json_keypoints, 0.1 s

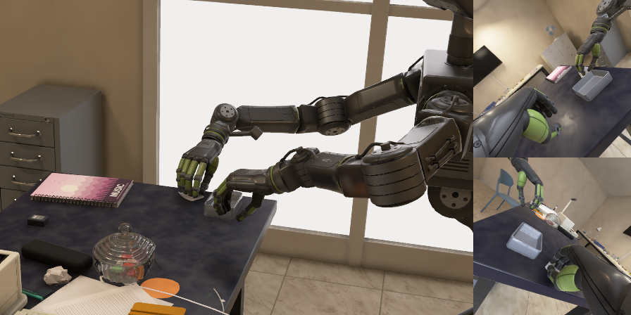R 587 24 3, 4 38 -92, 20 90 38, 6, tips 22 59 115, 21 85 125, 4 76 124, -12 73 121, -28 76 109. L 455 240 65, 36 -9 -93, -90 23 -37, 19, tips 15 -30 124, 21 -64 125, 4 -64 126, -12 -64 121, -27 -66 109. Camera 130 1742 756, 20 -92 -35, -97 -23 4
{"right": {"points": [582.9, -21.5, 113.7, 584.6, 12.5, -2.1, 589.8, 36.3, 7.9], "thumb": [22.3, 59.3, 115.2], "index": [21.1, 85.1, 125.4], "middle": [3.9, 76.2, 123.6], "ring": [-12.2, 73.4, 121.4], "little": [-27.8, 75.5, 109.5]}, "left": {"points": [411.6, 250.9, 176.2, 437.4, 244.2, 57.6, 472.6, 235.0, 72.2], "thumb": [15.2, -29.8, 124.1], "index": [20.6, -63.7, 125.3], "middle": [3.9, -64.3, 125.6], "ring": [-12.5, -64.2, 121.4], "little": [-27.5, -66.1, 109.5]}}

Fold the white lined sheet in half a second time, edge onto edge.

{"right": {"points": [582.8, -19.8, 103.0, 582.9, 13.4, -12.9, 587.5, 34.3, -4.6], "thumb": [21.9, 57.3, 116.5], "index": [21.1, 79.1, 125.4], "middle": [3.9, 70.2, 125.6], "ring": [-12.2, 65.4, 121.4], "little": [-27.8, 67.5, 109.4]}, "left": {"points": [412.2, 250.9, 175.8, 437.8, 244.3, 57.1, 473.2, 235.1, 71.9], "thumb": [15.3, -28.9, 125.0], "index": [20.5, -64.4, 125.5], "middle": [3.9, -64.3, 125.7], "little": [-27.4, -66.2, 109.5]}}
